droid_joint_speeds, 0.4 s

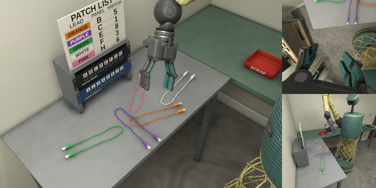R joints 161 23 24 125 2 -34 71, 575 -40 395, 5 53 -85, -83 -45 -32, 74. Torso joints 718. Base. Camera 496 615 1029, 14 -68 -72, -98 -18 -2

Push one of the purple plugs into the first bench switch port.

[0.24, -0.57, -0.41, 0.15, -0.52, 0.44, -0.16, 0.39, 0.001, 0.000, 0.000, 0.000]
